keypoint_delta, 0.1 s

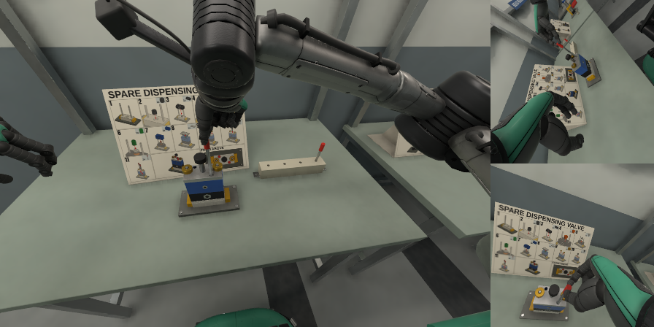R -74 196 284, -30 95 6, 14 -2 99, 1, tips 16 35 124, 17 57 125, 6 45 63, -10 43 56, -22 42 51. L -396 228 204, -15 96 24, -87 -1 -49, 39, tips 16 -20 124, 24 -74 126, 6 -74 125, -10 -40 66, -22 -39 59. Base. Head -8 35. Camera 454, 2 69 72, 100 -2 0

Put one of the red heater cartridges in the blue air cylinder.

R500506499500501505499501496t502515495i502486495m500500500r500499500l500500500 L500500500504500502496500498m500500500l500501500 B500500500
